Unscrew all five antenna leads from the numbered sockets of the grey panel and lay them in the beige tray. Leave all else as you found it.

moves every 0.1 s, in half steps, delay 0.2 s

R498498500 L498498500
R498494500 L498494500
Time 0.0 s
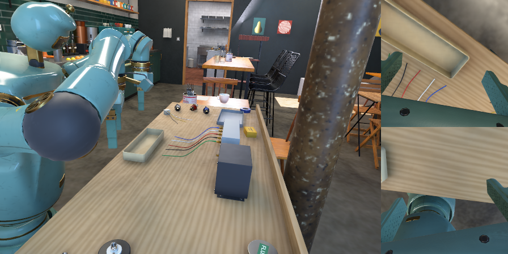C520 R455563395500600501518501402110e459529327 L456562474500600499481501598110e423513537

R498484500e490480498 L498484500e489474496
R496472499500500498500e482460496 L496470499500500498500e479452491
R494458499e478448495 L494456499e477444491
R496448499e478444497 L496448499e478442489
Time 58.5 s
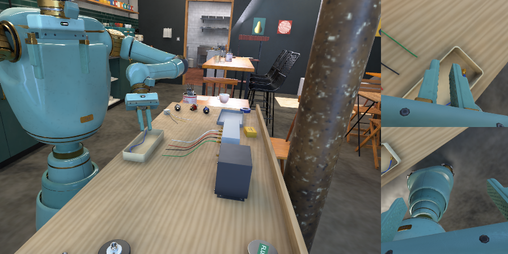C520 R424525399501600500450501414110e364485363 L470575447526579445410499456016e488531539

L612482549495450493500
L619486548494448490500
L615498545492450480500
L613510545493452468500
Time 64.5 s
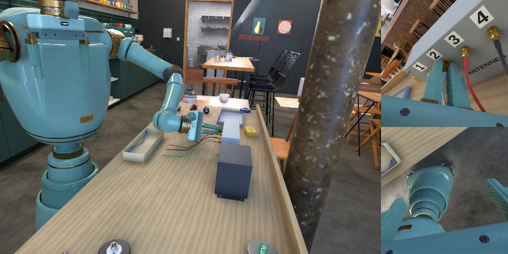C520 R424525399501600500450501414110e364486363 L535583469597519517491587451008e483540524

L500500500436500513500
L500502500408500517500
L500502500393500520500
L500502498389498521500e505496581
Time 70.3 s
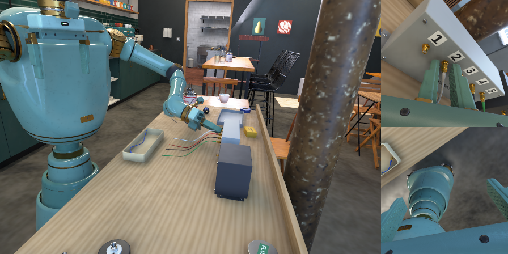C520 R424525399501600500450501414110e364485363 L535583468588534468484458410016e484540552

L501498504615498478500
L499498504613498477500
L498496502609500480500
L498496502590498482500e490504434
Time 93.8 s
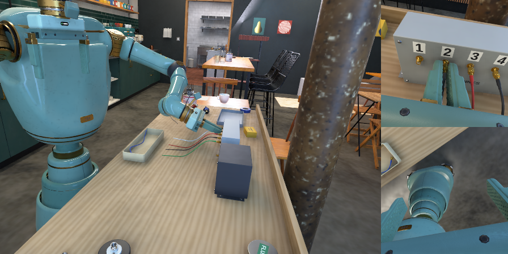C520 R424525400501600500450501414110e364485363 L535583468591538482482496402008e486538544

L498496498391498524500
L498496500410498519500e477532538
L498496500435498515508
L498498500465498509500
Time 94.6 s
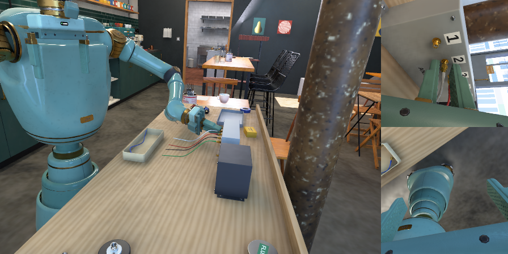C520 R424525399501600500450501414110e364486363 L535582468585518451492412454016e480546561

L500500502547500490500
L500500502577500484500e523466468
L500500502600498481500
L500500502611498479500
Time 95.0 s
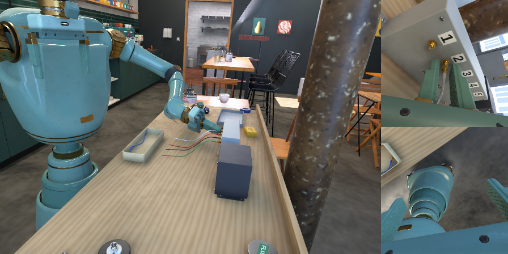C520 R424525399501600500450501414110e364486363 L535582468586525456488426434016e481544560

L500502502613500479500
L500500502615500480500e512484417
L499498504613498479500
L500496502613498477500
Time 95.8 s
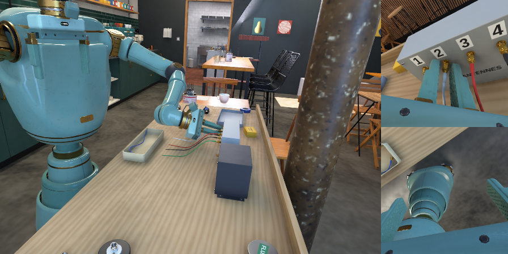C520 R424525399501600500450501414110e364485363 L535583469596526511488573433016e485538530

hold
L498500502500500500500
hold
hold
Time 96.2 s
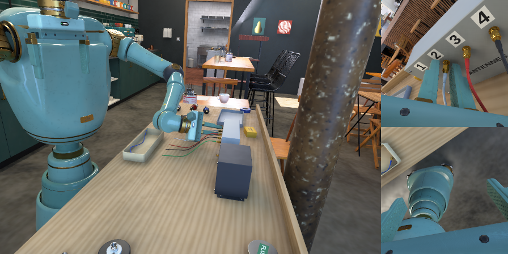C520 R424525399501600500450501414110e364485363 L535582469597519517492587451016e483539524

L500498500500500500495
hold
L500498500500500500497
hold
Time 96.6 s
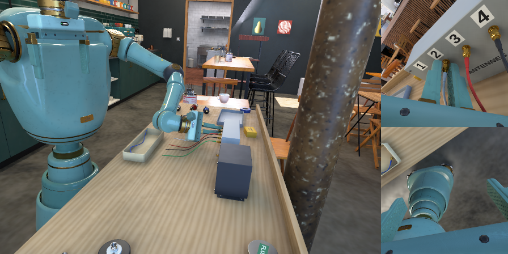C520 R424525399501600500450501414110e364486363 L535582469597519517492587451011e483539524

L500498500496500501497
L500498500477500503500
L500500500451500508500
L500500500421500514500
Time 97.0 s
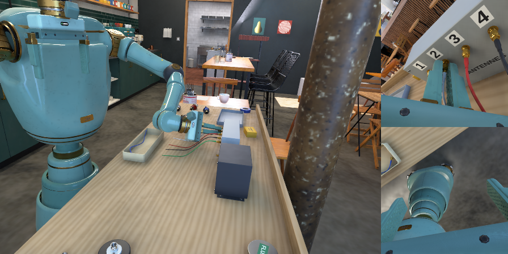C520 R424525399501600500450501414110e364486363 L535583469596521517491585448008e484539524

L500502500400500519500
L500500500391500522500e509490580
L500500498389498521500
L500500498389498521500
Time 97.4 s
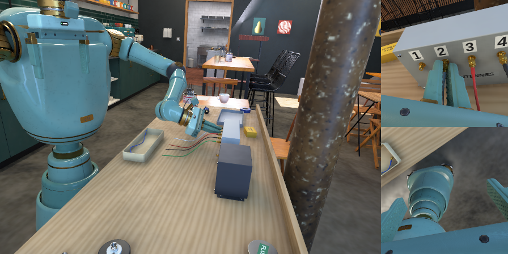C520 R423525400501600500450501414110e364486363 L535583469593536498483537409008e486538535

L500498498387498523500
L500498498387498523500e481522568
L500496498391496522500
L500496498410498519500
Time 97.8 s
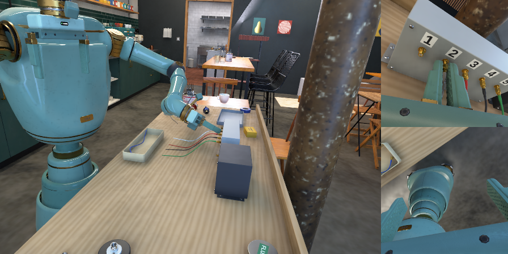C520 R423525400501600500450501414110e364485363 L535583468588534466483455412008e485539552

L500496498438498513508
L500498500468498507500
L500502500489498504500
hold
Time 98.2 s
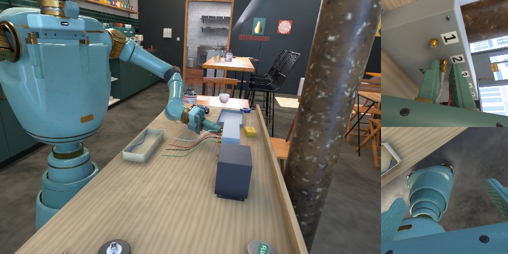C520 R424525399501600500450501414110e364486363 L535582468585518451491413452016e480545561

L500500502504500499500
L500500502524500495500
L500500502549500490500e518474483
L500500502577500486500
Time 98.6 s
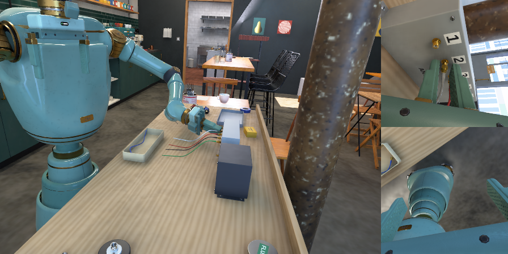C520 R424525399501600500450501414110e364485363 L536582468585520452491415448016e480545561

L500502502600498481500
L498502502611498479500e525470432
L500500502615500480500
L501500504613500479500
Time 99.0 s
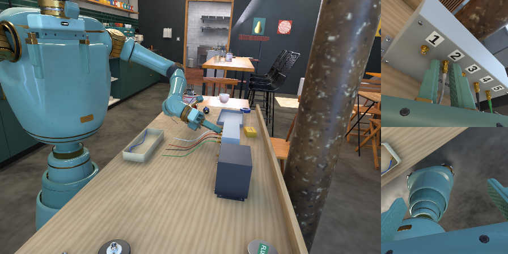C520 R424525399501600500450501414110e364485363 L535583468589534469484458410016e484540555

L499500504615498478500
L497498503613498477500e495502411
L498496502609498478500
L500494502587498484500
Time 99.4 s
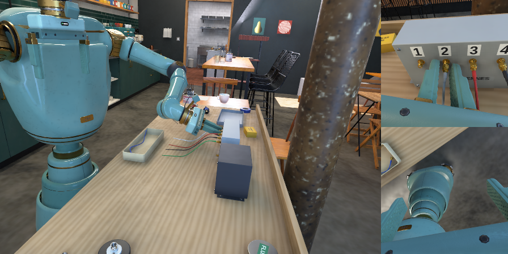C520 R424525399501600500450501414110e364485363 L535583469594534499484542411016e486537539

L498496502564498489495
L498498502534500493500
L498500502511500496497
hold
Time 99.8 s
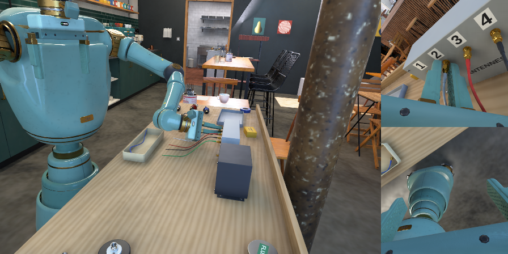C520 R424525399501600500450501414110e364485363 L535582469597520516491586449011e484539525

L500498502498500500497
hold
L500498502496500501500
L500498500476500505500
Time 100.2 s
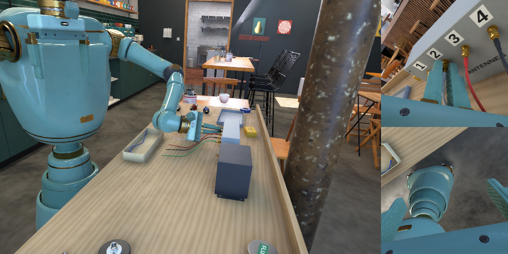C520 R424525399501600500450501414110e364485363 L535583469597519516491587451008e483539524

L500500500449498509500
L500500500419498515500e513488552
L500502500393500520500
L500500500385500522500
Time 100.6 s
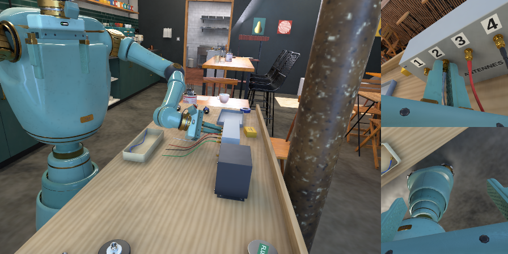C520 R424525399501600500450501414110e364485363 L535583469596527511488570430008e484539527

L500500498380498523500
L500500498382496524500e493510582
L500498498383498522500
L500498498382498524500
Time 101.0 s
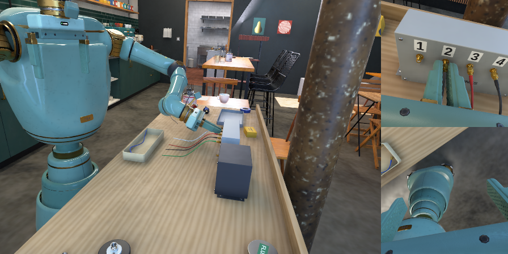C520 R423525400501600500450501414110e364486363 L535583468590538480482491402008e486537545

L500496498384498524500e473536551
L500496498408496519500
L500496498432498514500
L500496500461498510500
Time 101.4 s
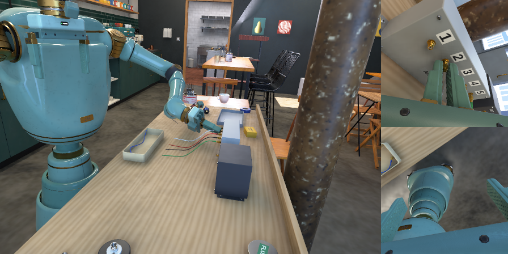C520 R423525400501600500450501414110e364486363 L535582468585521452489418443008e481543560

L498498500480498506500
L496498499
L494498501
hold
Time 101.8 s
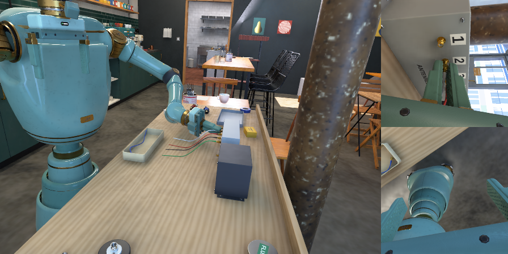C520 R424525399501600500450501414110e364486363 L535582468585513449494406467008e478548562

hold
hold
hold
L496500501
L491498502
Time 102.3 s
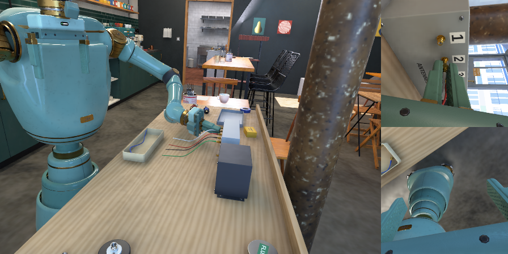C520 R424525399501600500450501414110e364486363 L534582468585513449494406467008e478548562

L485494503506500499500
L481488504515500499500
L482476506537500500500
L487464505561502501500e529446496
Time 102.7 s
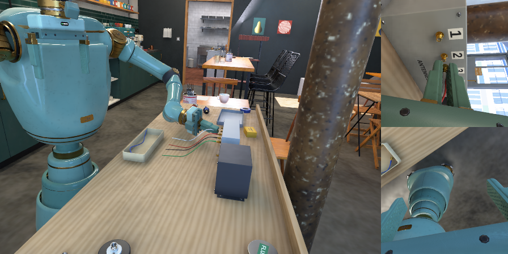C520 R424525399501600500450501414110e364486363 L532581468585515449494407463008e478548563

L485456505573508503500e535430489
L483448504574512508500
L478440508571520513500
L472440508566528516500
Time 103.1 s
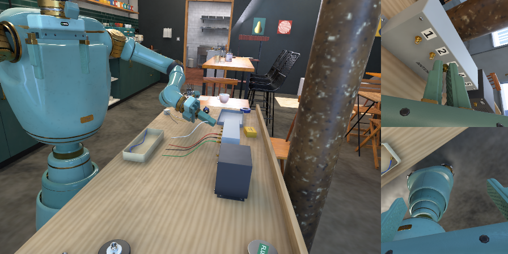C520 R424525399501600500450501414110e364486363 L529573469583537458494431427008e483538563

L464448507562536515500
L456458505558546515500
L443468498553554511500
L433476488543558507500
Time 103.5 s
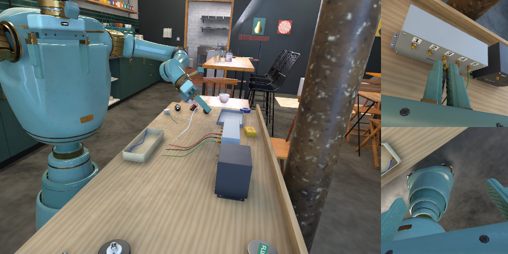C520 R424525399501600500450501414110e364486363 L522562471568564465479471407008e487522562

L425482480538564504500
L420486473532568503500
L411490467524570503500
L406494463518568504500
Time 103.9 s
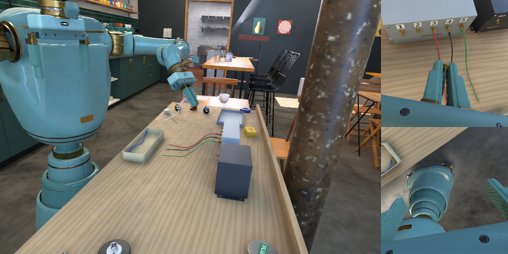C520 R424525399501600500450501414110e364486363 L505557467546579460435499424008e489511560

L404496459511564504500
L406500453507560506500
L412502452505554507500
L418504452502550509500
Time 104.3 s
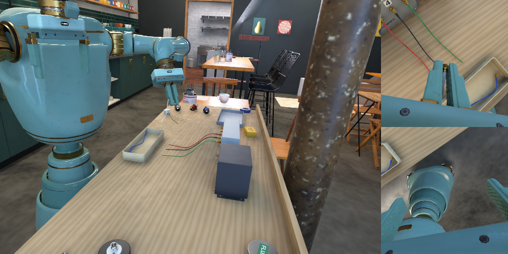C520 R424525399501600500450501414110e364486363 L487556459525584452409503458008e490510556

L421504450502546509500
L426506453502542509500
L435506459500534508500
L448506466500526508500
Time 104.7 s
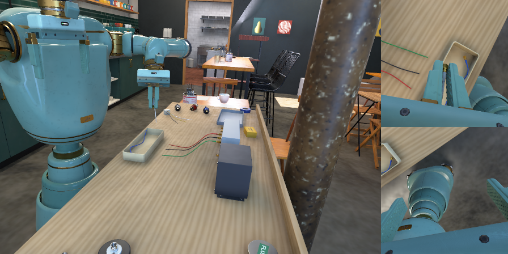C520 R424525399501600500450501414110e364486363 L470557448503586450400499493008e491512546

L464502476501518506500
L479502485499512504500
L489500494
L496500499500500502500
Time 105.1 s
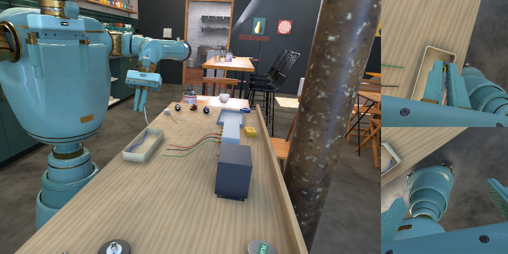C520 R424525399501600500450501414110e364486363 L460558442489587451401494511008e491514537

hold
hold
hold
hold
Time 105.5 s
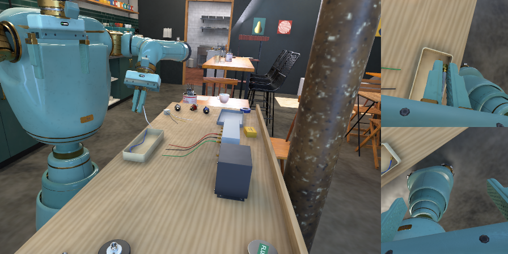C520 R424525399501600500450501414110e364486363 L460559441488586451401493512008e491514536

hold
hold
hold
hold
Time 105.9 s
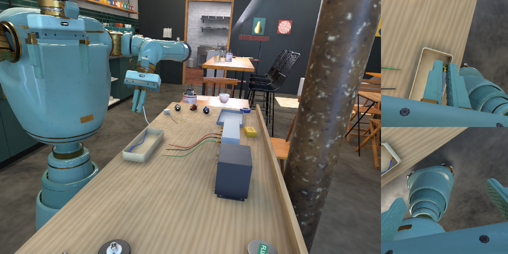C520 R424525399501600500450501414110e364486363 L460559441488586451401493512008e491514536

hold
hold
hold
hold
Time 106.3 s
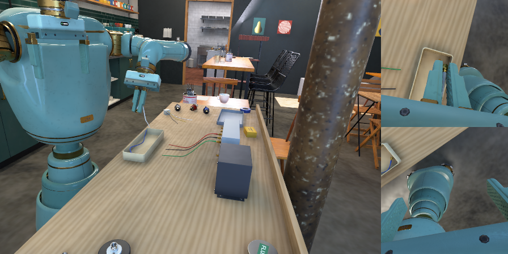C520 R424525399501600500450501414110e364486363 L460559441488586451401493512008e491514536

hold
hold
L500508498
L499520494
L496542489
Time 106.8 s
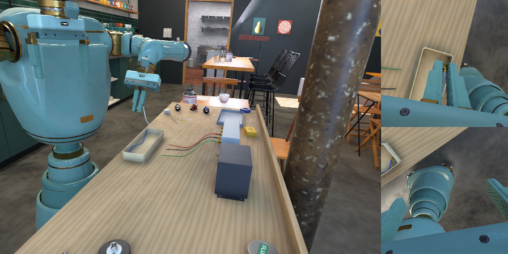C520 R424525399501600500450501414110e364486363 L460559441488586451401493512008e491514536

L497560485
L499566485
L501568488498498500500
L500566490495488497500
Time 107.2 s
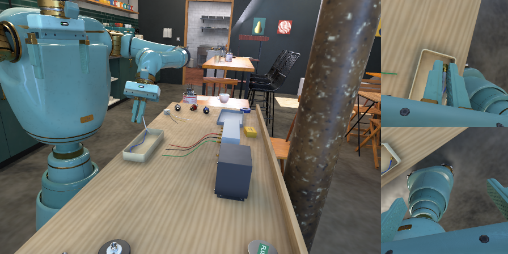C520 R424525399501600500450501414110e364486363 L460569438488586451401493512008e490520534

L500564492493480496500
L501560494489474496500
L501554496487470493500
L498546500489470494500
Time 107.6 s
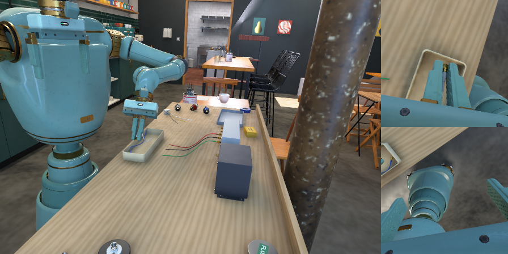C520 R424525399501600500450501414110e364486363 L460584436495585447400495502008e488531532

L498538500491474494500
L498526500493482494500
L498514500495490495508
hold
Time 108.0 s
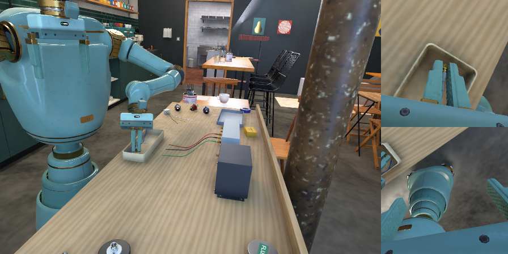C520 R424525399501600500450501414110e364486363 L460594436509581442402499482008e484541533

L500500500500498500500
hold
hold
hold
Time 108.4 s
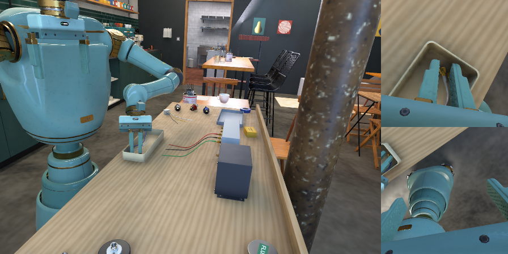C520 R424525399501600500450501414110e364486363 L460595436512580441402500479016e483544533

L500490502
L501478504
L502458509500496500500
L509440516500490500500
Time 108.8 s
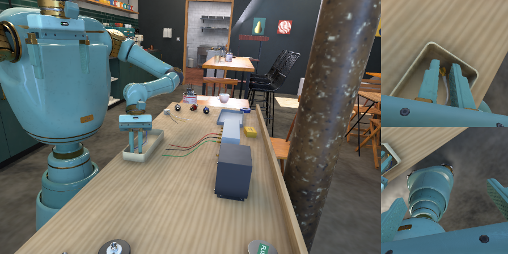C520 R424525399501600500450501414110e364486363 L460593436512580441402500479016e483544533

L520430529500482500500
L539434539498472500500
L565446543498462500500
L587460541497456497500
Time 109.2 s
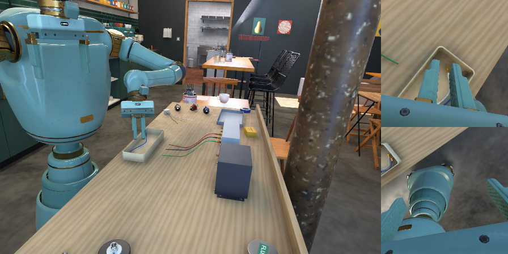C520 R424525399501600500450501414110e364486363 L465579442520579443406500467016e487536537

L602470540497454497500
L608476540495452495500
L610482538493450492500
L613488537492446490500
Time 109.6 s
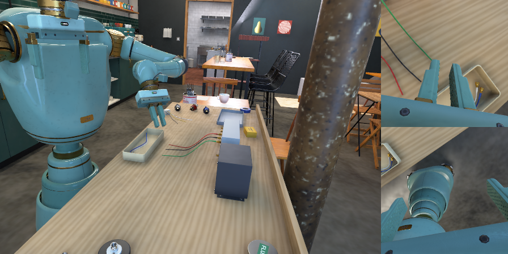C520 R424525399501600500450501414110e364486363 L482572449537578449419499441016e488531544

L614498533492448480500
L610510530493450468500
L601520524497454456500
L592524520507460450500
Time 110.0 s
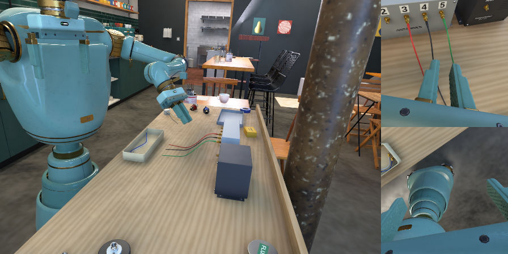C520 R424525399501600500450501414110e364486363 L506571457562569463447503415016e488531548

L579530513521470449500
L566532508537478453500
L547532502555486463500
L531530498570494470500e483512419
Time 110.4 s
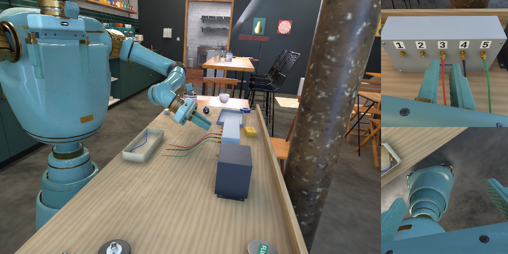C520 R424525399501600500450501414110e364486363 L525577461588545488475525406016e486538539

L521522496578498478500
L521510496578500482500
L513504497558500488500
L507500497536500493500
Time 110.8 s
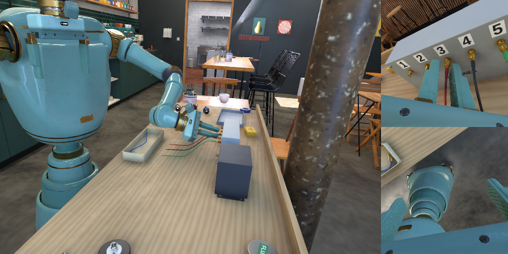C520 R424525399501600500450501414110e364485363 L533582461596524513489577437016e481541520

L500500500519500498500
hold
L498500500
hold
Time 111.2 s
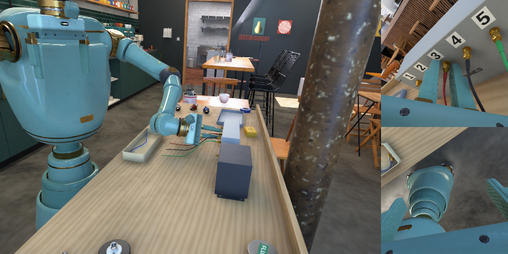C520 R424525399501600500450501414110e364485363 L534582461597519517492587451016e480542517

hold
hold
hold
hold
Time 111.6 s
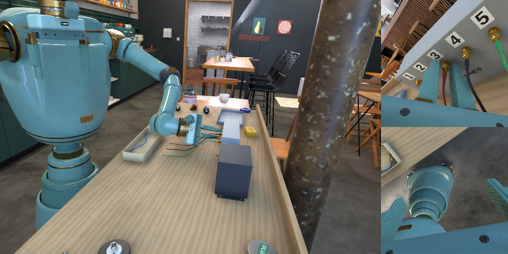C520 R424525399501600500450501414110e364486363 L534582461597519517491587451016e480542516

L500498500500500500495
hold
L500500502500500500497
hold
L500498502498500500497
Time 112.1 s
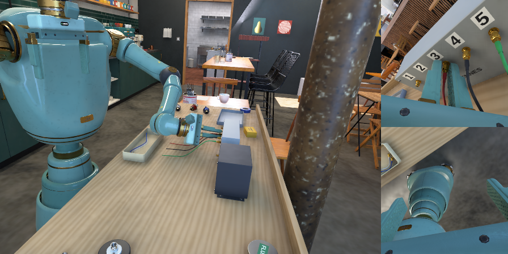C520 R424525399501600500450501414110e364486363 L534582460597519517491587451011e480542516

L500498502479500504500
L500500502453500508500
L500502500425500515500
L500502500402500518500e521492566
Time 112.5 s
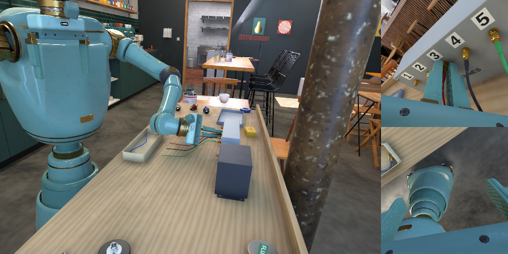C520 R424525399501600500450501414110e364486363 L534583460596521516490583446008e481542518

L500502500391498522500
L500502500387498523500
L500502498385498522500
L500500498387498523500e494516576
